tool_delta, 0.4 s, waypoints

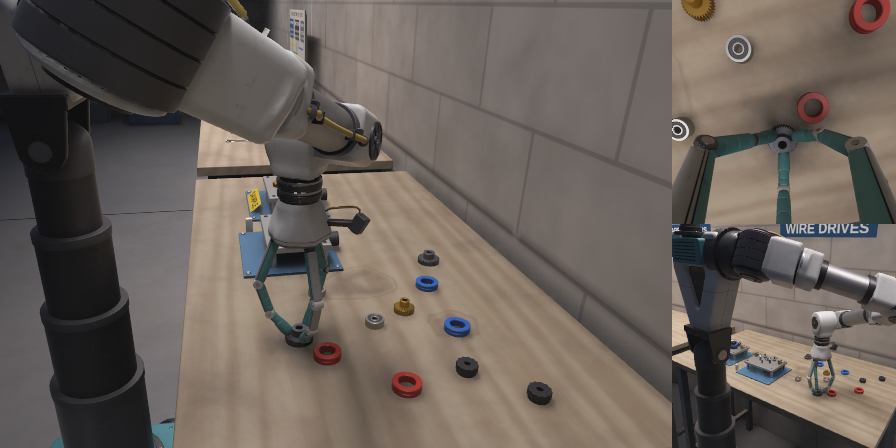R -43 439 661, 0 100 0, -54 0 -84, 21, tips 0 -17 199, 15 9 200, -14 8 199. Base. Camera 1281, 1 38 92, 100 -2 0

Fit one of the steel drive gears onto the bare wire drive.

R494493469500500499481t500507498i492495497m508495498 B500500500
